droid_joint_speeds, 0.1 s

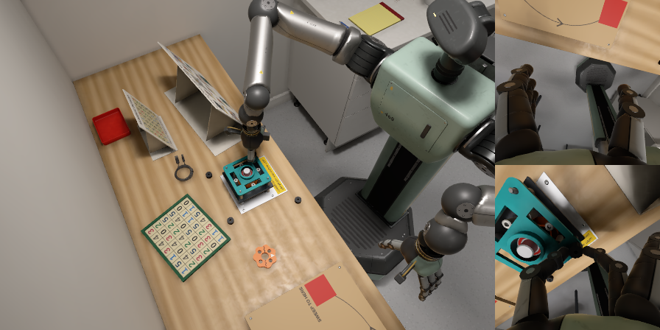R joints 123 52 -128 114 -75 14 -77, 471 -317 119, -4 -4 -100, -72 -69 5, 20, tips 0 -22 145, 23 102 129, 0 15 146, -23 104 128. L joints 151 47 -132 120 -78 36 -118, 440 282 276, 0 0 -100, 0 -100 0, 126, tips 0 76 145, 23 -74 147, 0 -74 147, -23 -74 147. Torso joints 697. Base. Camera 887 263 1222, -29 -43 -86, -80 60 -4

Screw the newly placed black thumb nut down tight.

[-0.18, 0.13, 0.26, -0.03, -0.12, -0.03, 2.15, 0.96, 0.000, 0.000, 0.000, 0.000, 0.000, 0.000, 0.000, 0.000, 0.000, 0.000, 0.000, 0.000, 0.00, 0.00, 0.00, 0.00, 0.00, 0.00, 0.00, 0.00, 0.000, 0.000, 0.000, 0.000, 0.000, 0.000, 0.000, 0.000, 0.000, 0.000, 0.000, 0.000, 0.001, 0.000, 0.000, 0.00]
